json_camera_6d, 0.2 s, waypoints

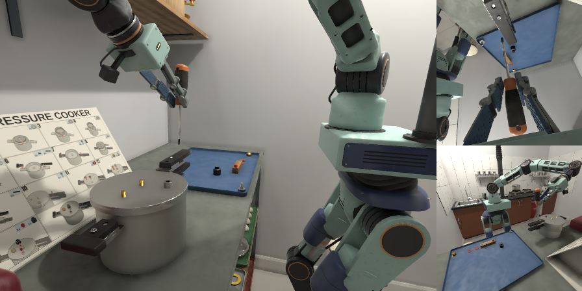R -105 -117 573, 34 48 81, -91 -6 41, 26. Base. Camera 1124, 2 -97 -23
{"arm": {"position": [-0.105, -0.117, 0.573], "rotation": [-0.249, 0.875, -0.415, -0.908, -0.062, 0.415], "gripper": 0.026}, "base": [0.000, 0.000, 0.000]}

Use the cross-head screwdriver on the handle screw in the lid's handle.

{"arm": {"position": [-0.078, -0.124, 0.617], "rotation": [-0.277, 0.800, -0.533, -0.920, -0.061, 0.387], "gripper": 0.000}, "base": [0.000, 0.000, 0.000]}
